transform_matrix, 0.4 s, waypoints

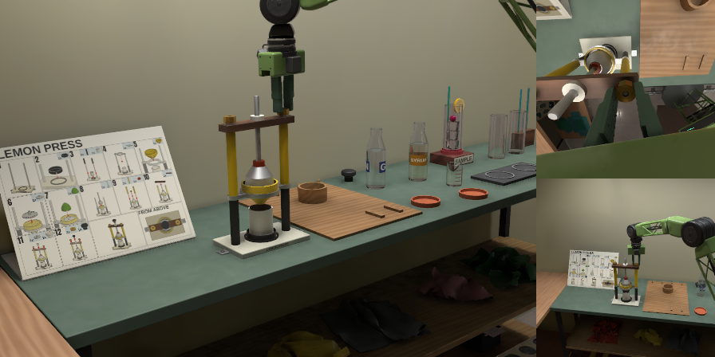R 909 101 302, 0 0 -100, -50 -87 0, 26. Base. Camera 626 1560 536, 21 -94 -25, -98 -21 -3
matrix: 0.866 -0.501 0.000 0.909 -0.501 -0.866 -0.001 0.101 0.001 0.001 -1.000 0.302; gripper: 0.026
base: 0.000 0.000 0.000

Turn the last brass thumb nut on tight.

matrix: 0.353 -0.936 -0.002 0.910 -0.936 -0.353 0.001 0.101 -0.002 0.001 -1.000 0.303; gripper: 0.017
